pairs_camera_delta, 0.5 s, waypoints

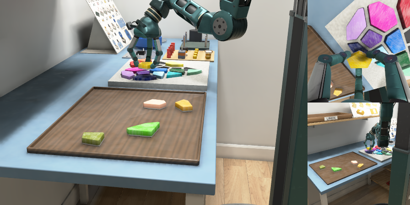R -29 -142 1398, -7 95 29, 94 -3 33, 47, tips 0 -31 152, 27 16 152, -29 17 153. Base. Camera 395, 0 -95 -32

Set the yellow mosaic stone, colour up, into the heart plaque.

position x=+53 y=-41 z=+145 rotation rx=-1.2 ry=-14.3 rz=-2.4 grip=-15 thumb thumb_x=+0 thumb_y=+5 thumb_z=-1 index index_x=-6 index_y=-2 index_z=-2 middle middle_x=+8 middle_y=-3 middle_z=-2 | base forward=+0 left=+0 turn_left=+0.0
